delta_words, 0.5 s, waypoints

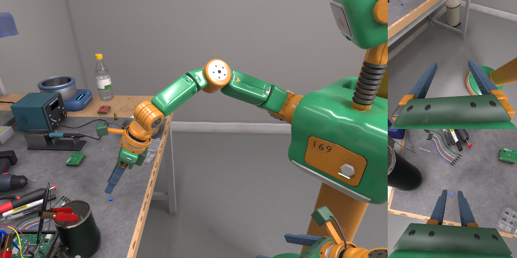R -223 489 538, -51 86 -5, -7 1 100, 26. L 174 527 371, -43 65 63, 82 -1 57, 80. Camera 545, -1 51 86, 100 1 0

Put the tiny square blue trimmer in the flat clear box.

R left 9 down 42 tipaway 1 cw 6 tipleft 3 L right 0
